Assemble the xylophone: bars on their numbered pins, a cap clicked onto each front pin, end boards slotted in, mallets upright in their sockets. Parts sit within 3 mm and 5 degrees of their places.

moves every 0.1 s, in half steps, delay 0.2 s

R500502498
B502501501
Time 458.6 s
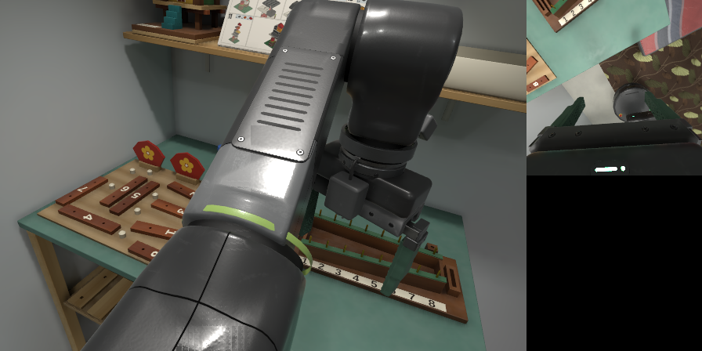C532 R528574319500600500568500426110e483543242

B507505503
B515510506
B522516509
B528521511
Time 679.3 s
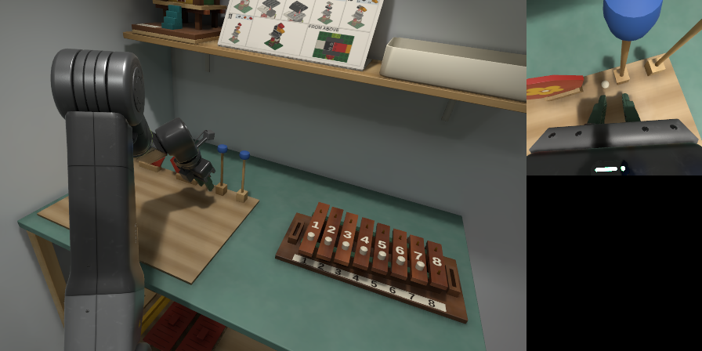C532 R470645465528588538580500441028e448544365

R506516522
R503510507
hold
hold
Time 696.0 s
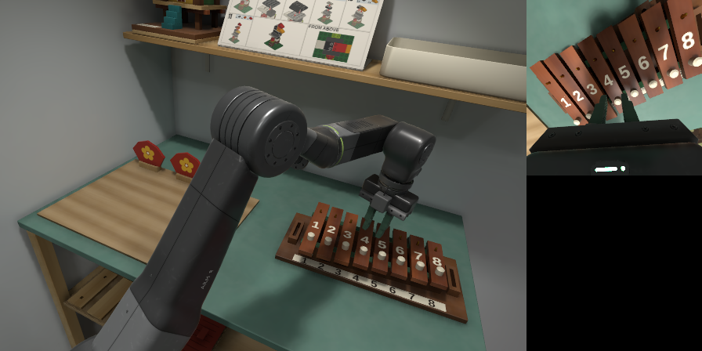C532 R572628398494600503575507434025e500547349

R406500548507466506500
R406500548507466506500
R406500548506468504500
R404500549506468504500
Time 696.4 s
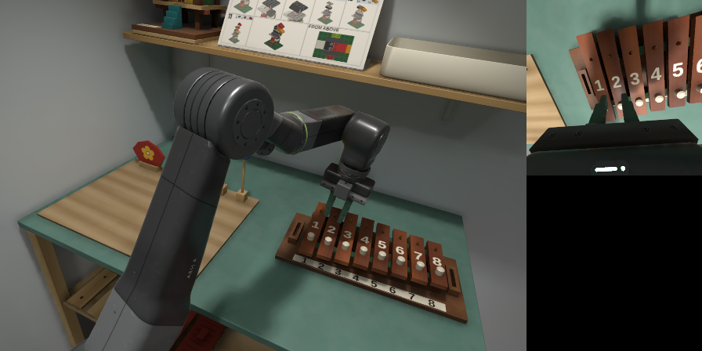C532 R550627409489599505589512455025e489543349

R406498548509468505500
R406500548509468505500
R406500548508468503500
R406500548508466503500
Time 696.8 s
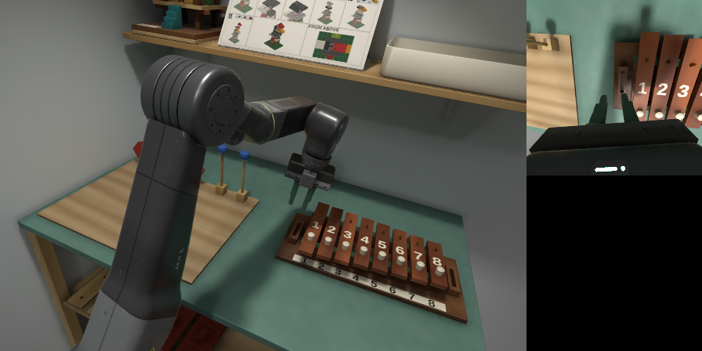C532 R529627420485599507596516479025e480540350

R406500548508466503500
R406498548508468503500
R406498548511468504500
R406500548511468504500
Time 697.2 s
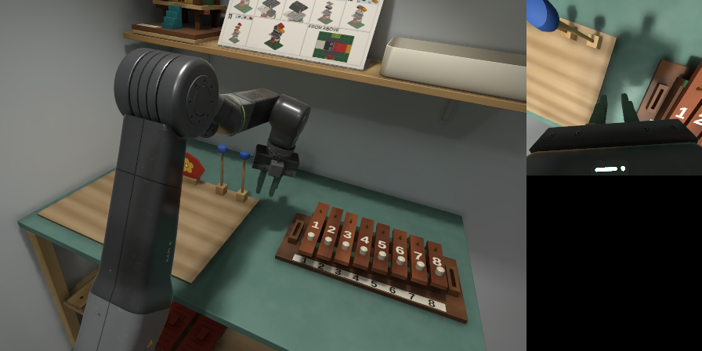C532 R507627432482598508598518505025e472539352

R406500548510468502500
R406498550510468502500
R406498548511468504500
R406500548512470503500
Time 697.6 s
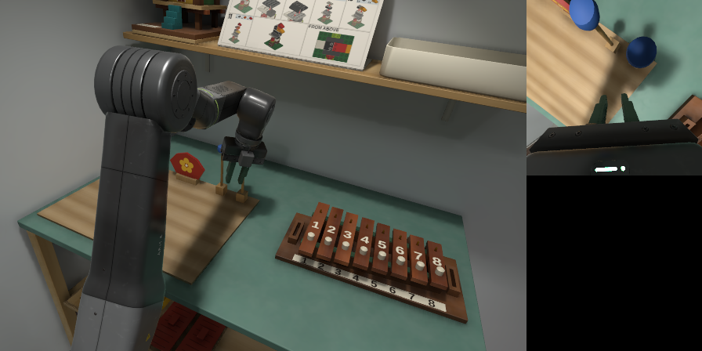C532 R486626443478597511593518531025e465539355

R406500548512470501500
R406498548512468501500
R406498548512468503500
R406498550512468503500
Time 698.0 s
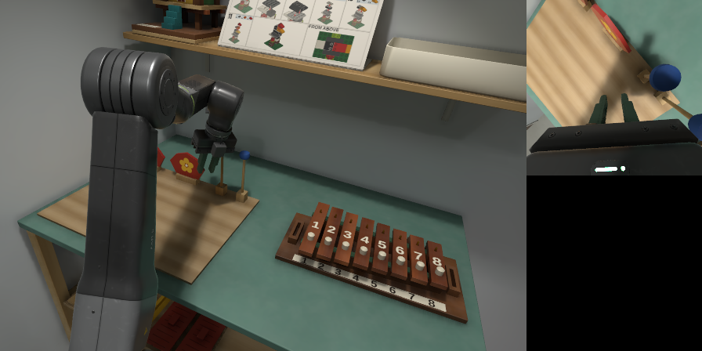C532 R464626454474596513583515554025e458541360

R406498550513468500500
R407500552513470500500
R410498553514470502500
R413498560514470502500
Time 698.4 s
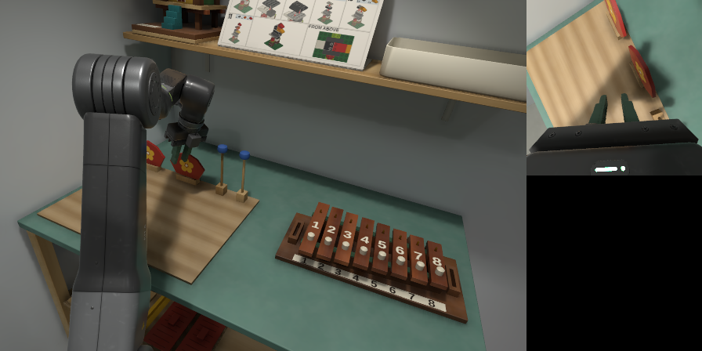C532 R443625466470594515567510573025e451545367

R418498565513472500500
R427500571511476499500
R442498575509480500500
R466500573507486501500
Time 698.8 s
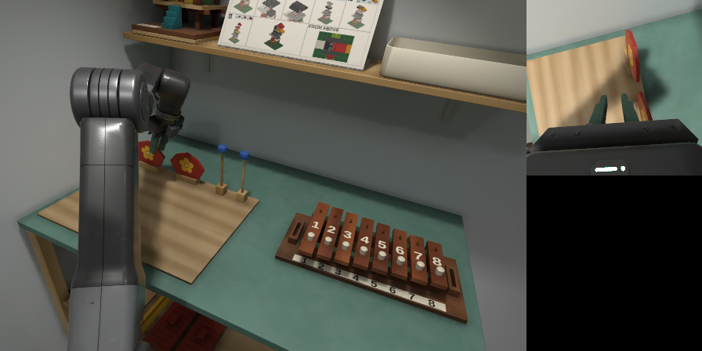C532 R425625481467593516550503587025e444554378

R488500563505492502500
R501500546
R506498528
R506498513
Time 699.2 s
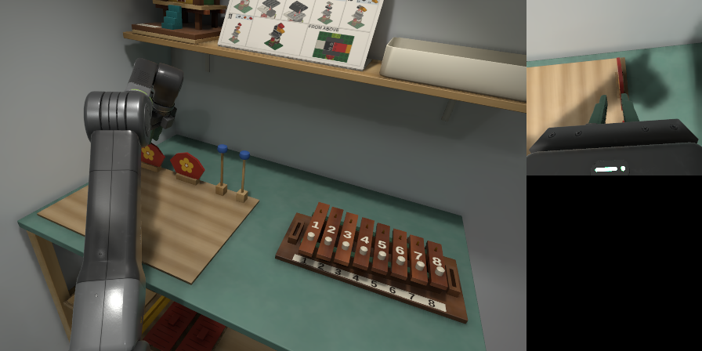C532 R420625495465592517543500590025e441567391

hold
hold
hold
hold
hold
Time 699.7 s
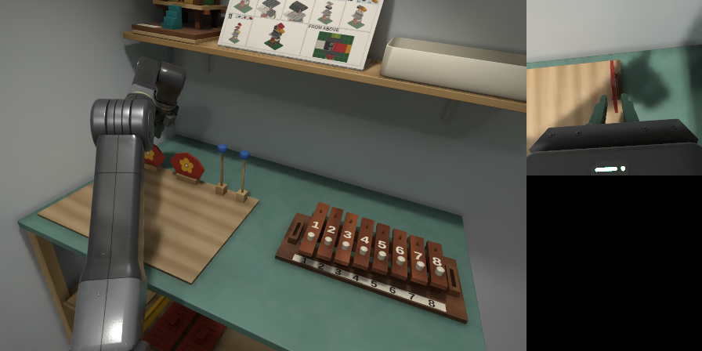C532 R420625497465592517543500590025e441569393

R502500495
R502498495
hold
R501500497
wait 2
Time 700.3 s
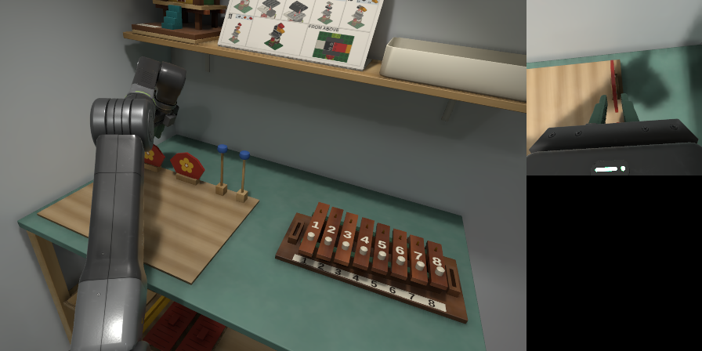C532 R421625497465592517544500590025e441569392

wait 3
R496514500
R490530502
R483548506500498500500
R477560508
R476564509
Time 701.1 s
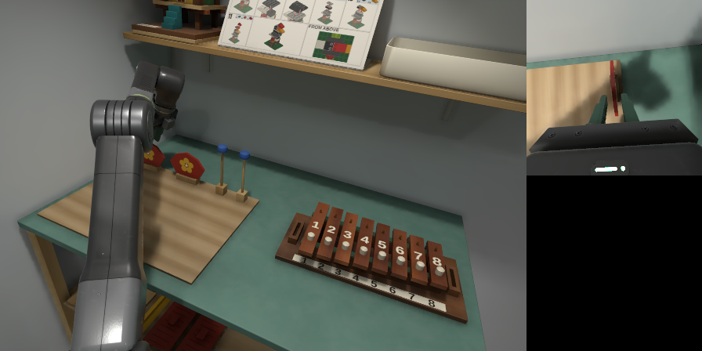C532 R418631498465592517543500590025e440571394

R477558508
R485544505
R490530502
R496514500
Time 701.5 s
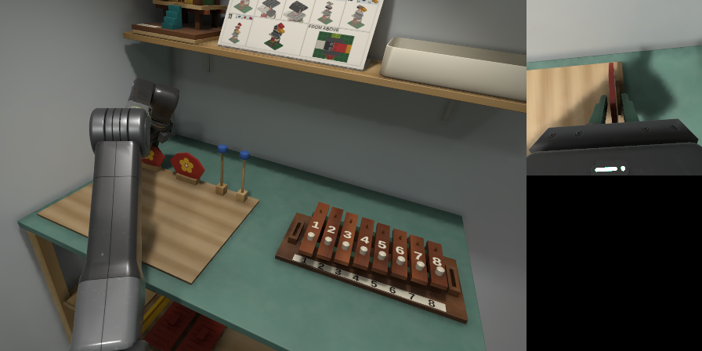C532 R413643500465592517543500590025e437576397

hold
hold
hold
R501500497500498500475
hold
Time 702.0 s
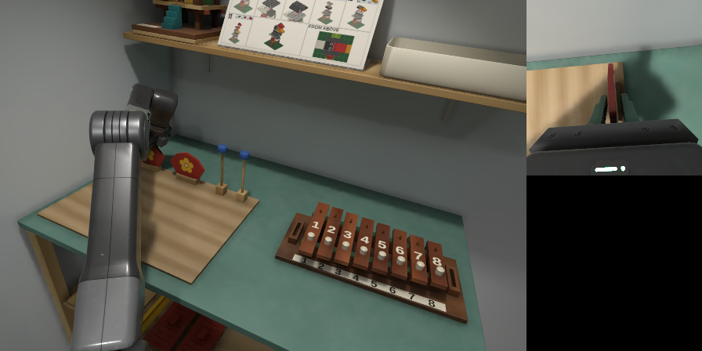C532 R413645501465592517543500590025e437577397

R501500497500500500500
hold
hold
hold
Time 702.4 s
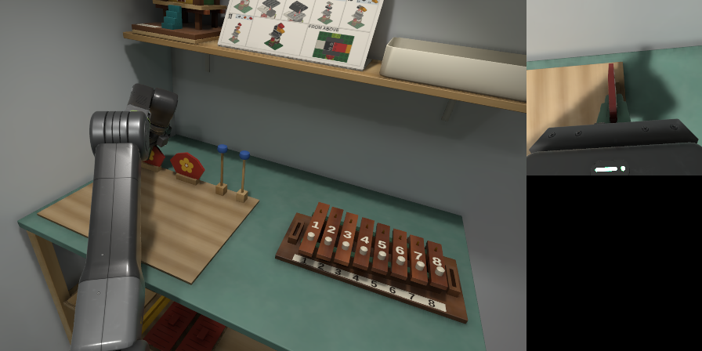C532 R413645501465592516542500591007e437577398

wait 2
R501486497
R502470495
R502458495
R499454489
R496456467
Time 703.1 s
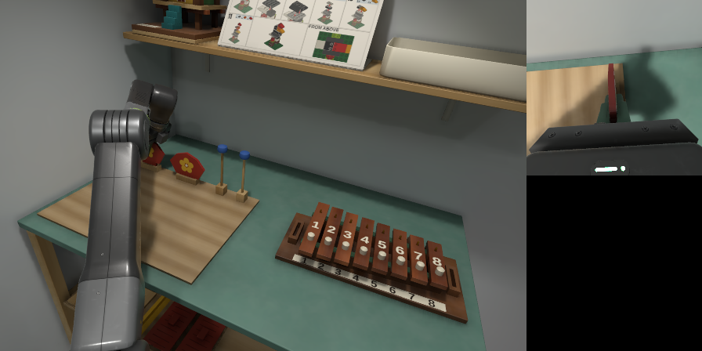C532 R413640500465592516542500591007e437576397

R492462440
R492474416
R498490402
R523496403500502500500
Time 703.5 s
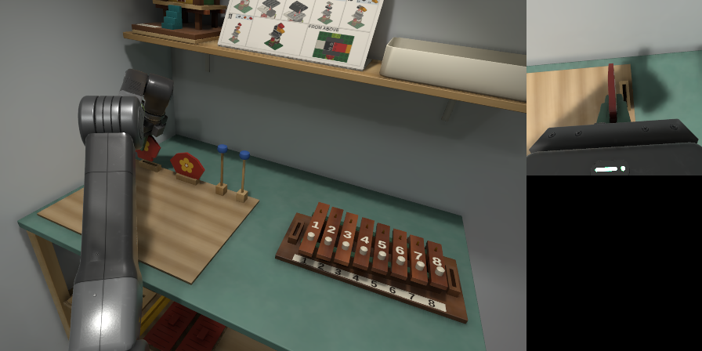C532 R411632489465592517542500591007e437562386

R551498410497504499500
R575498423495514498500
R589498436494524496500
R598498445493532494500
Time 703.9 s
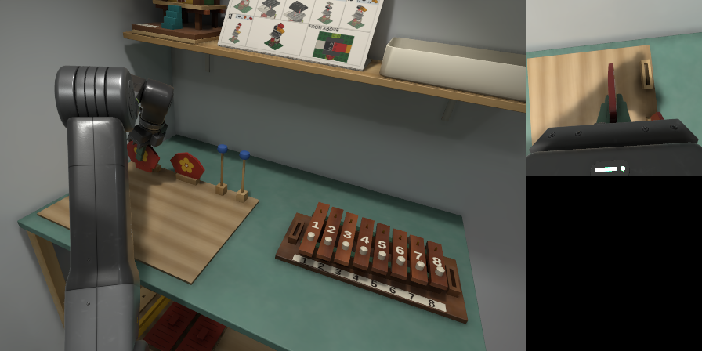C532 R421631470466592518547501588007e443548370

R602498453493536494500
R603498456495538494500
R605500455495538494500
R605498455496538495500
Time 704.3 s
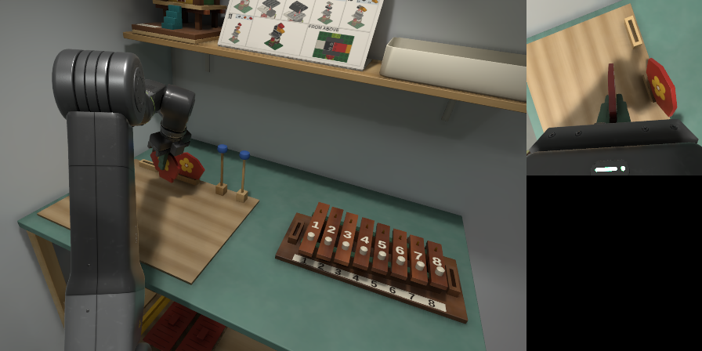C532 R443631459475594521569502573007e450541359

R603498456497540495500
R603498456497540495500
R602498455498538496500
R603498456500538496500
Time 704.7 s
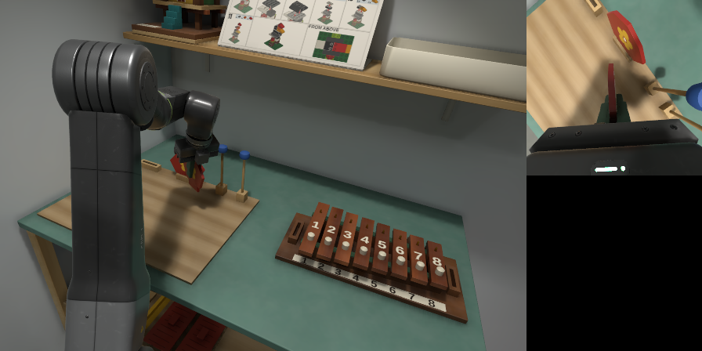C532 R466630450485596525587501549007e456537351

R603498456501540497500
R603498456501540497500
R604498454503540496500
R605498455505538497500
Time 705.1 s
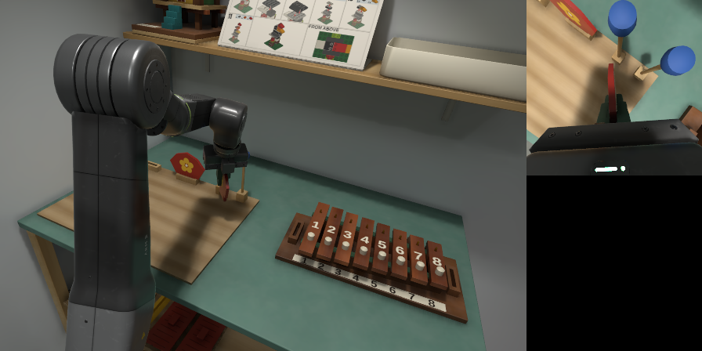C532 R489630440495596529598499520007e461535345

R603498456506538499500
R603498456506540499500
R603496456506538499500
R601498457506536499500
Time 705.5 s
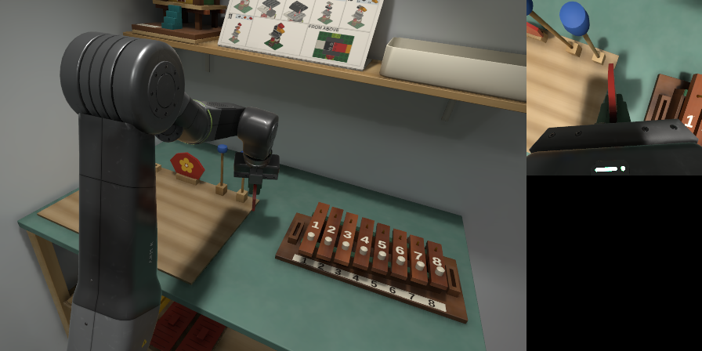C532 R512629431505594533600498490007e466533340

R596500460506532499500
R581502465506526499500
R563506470504518500500
R540514481502510499500
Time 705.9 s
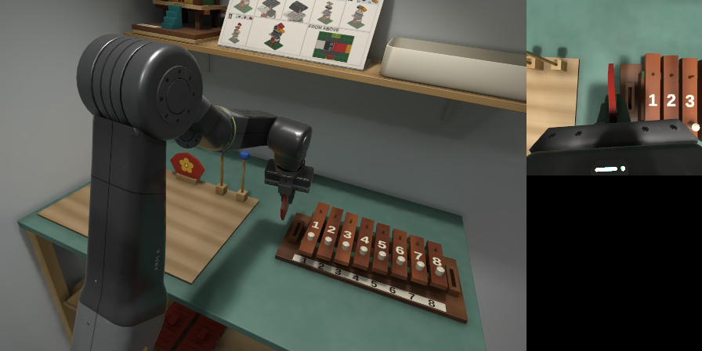C532 R532629422513593536594500467007e471534338

R520520491
R505514497
R501506497
hold
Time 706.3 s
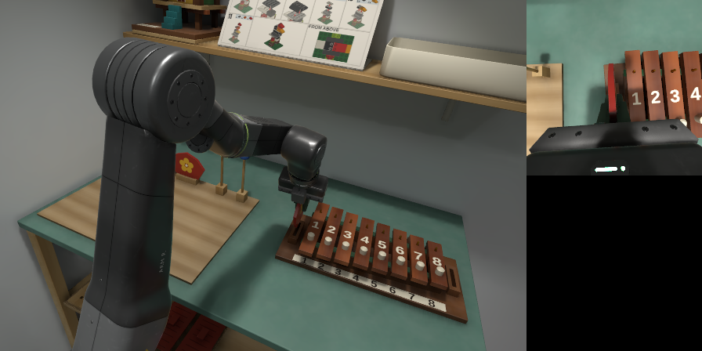C532 R538631420515592536593500462007e473534339

hold
hold
hold
R502502499
hold
R502502499
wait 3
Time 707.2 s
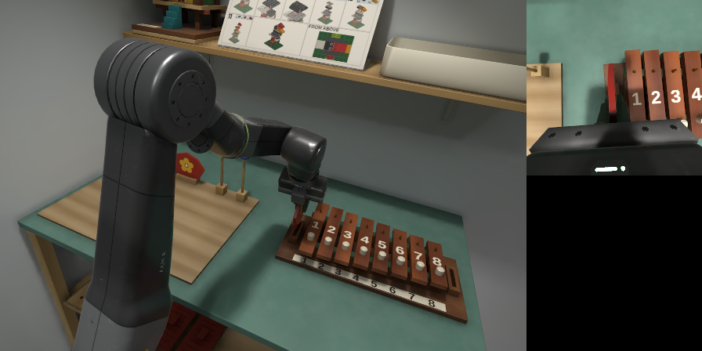C532 R537632420515592536593500462007e473534339

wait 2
R502488499
R500478500
R486482504
R470494512
R453512522
R442526527
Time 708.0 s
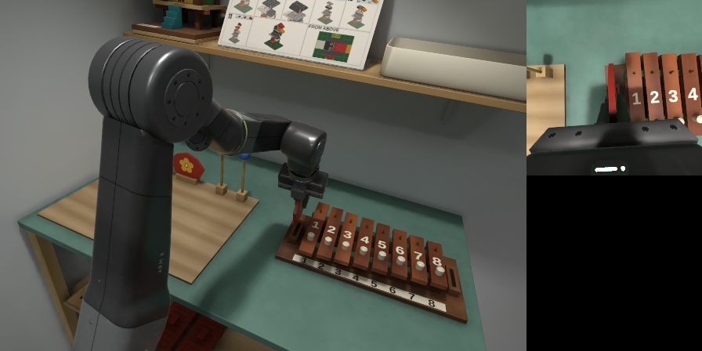C532 R535628421515592536593500462007e471534338

R442532527
R450530521
R468528513
R485524505
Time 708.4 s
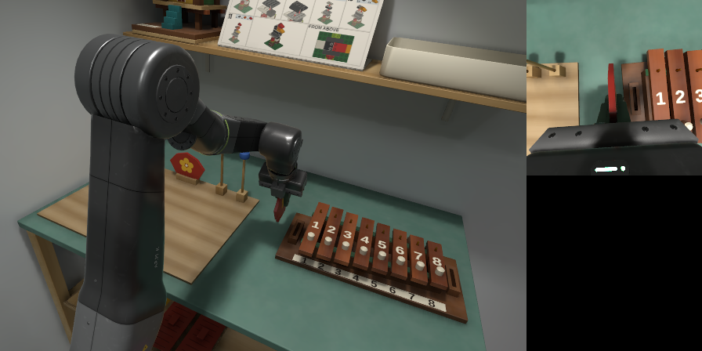C532 R523634427515592536593499462007e468534341

R495514503
hold
hold
hold
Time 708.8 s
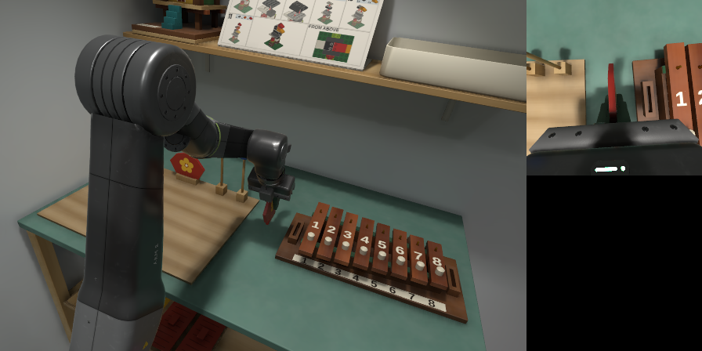C532 R519637429515592536593500462007e468534342

R503502496
R503508496
R502512499
R502512499
R502510499
R501510497
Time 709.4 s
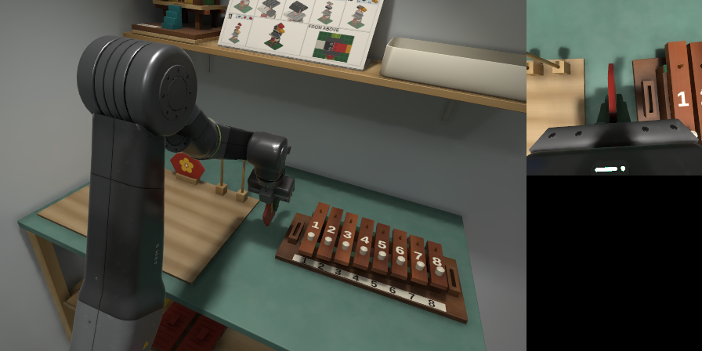C532 R519639429515592536593500462007e468535343

R501512497
R502512499
R502512499
R501512497
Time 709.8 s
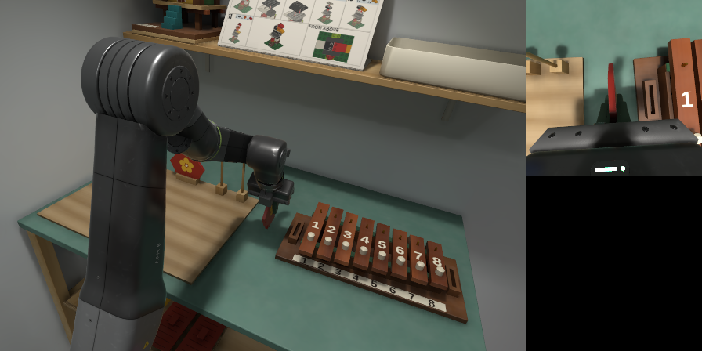C532 R519641428515592536593500462007e469535344

R501512497
R501512497
R502512499
R502510499
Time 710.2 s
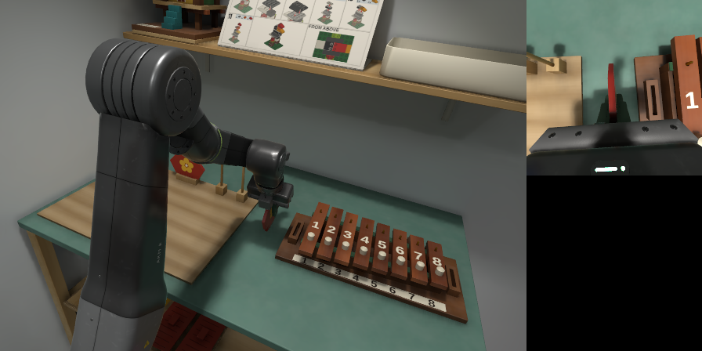C532 R519644428515592536593500462007e469536345

R501510497
R503512496
R504512498
R502512499
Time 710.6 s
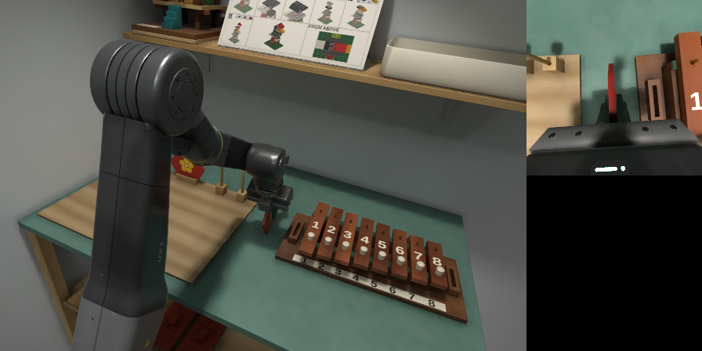C532 R519646428515592536593500463007e470536347

hold
R501508497
R502502499
hold
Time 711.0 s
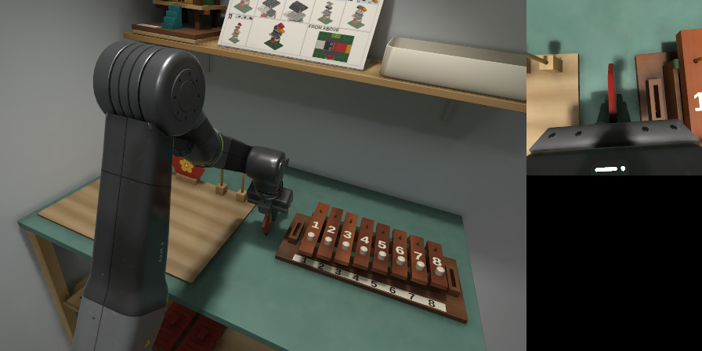C532 R519647428515592536593499463007e470536347

hold
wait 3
R499502498501500502510
R499502498501500502506
R501502497500500500500
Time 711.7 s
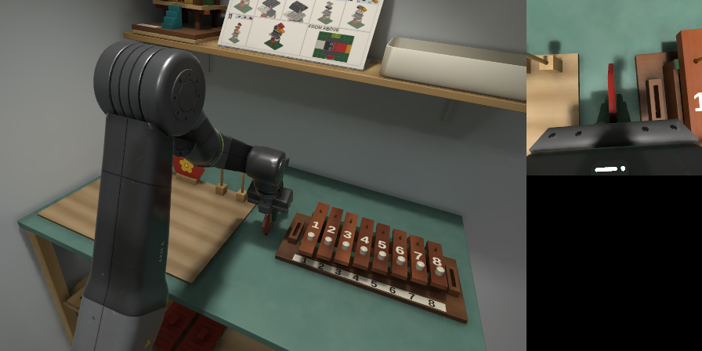C532 R519647429515592536593500462007e470537347

hold
hold
R502500499
hold
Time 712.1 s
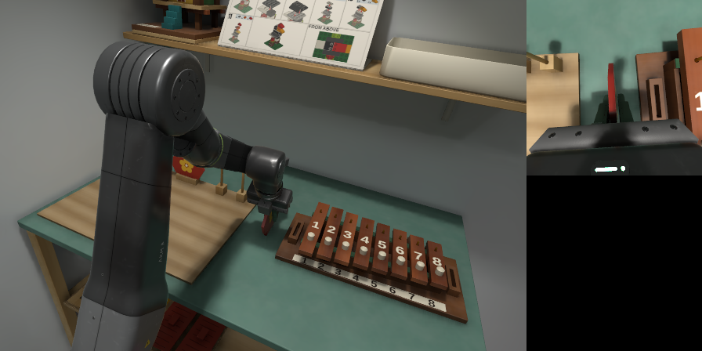C532 R519647428515592536593500462013e470537347

hold
hold
hold
hold
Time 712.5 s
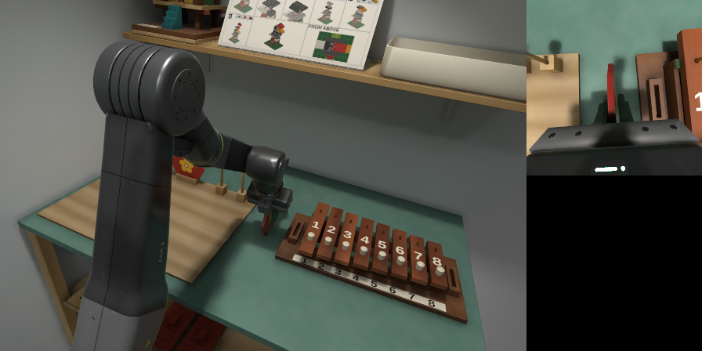C532 R519647429515592536593500462013e470537347

R501502497
hold
hold
R502502499500500500487
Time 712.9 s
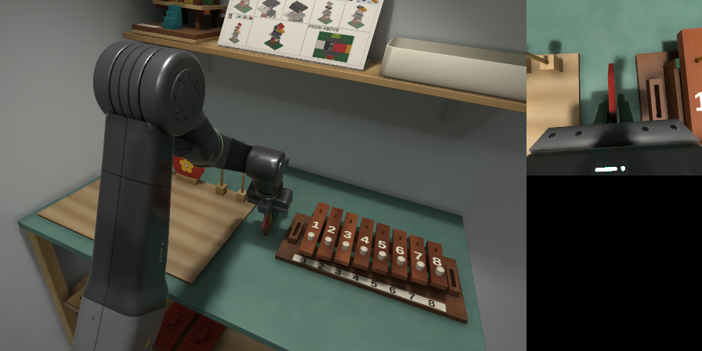C532 R519647428515592536593500462013e470536347

hold
hold
hold
hold
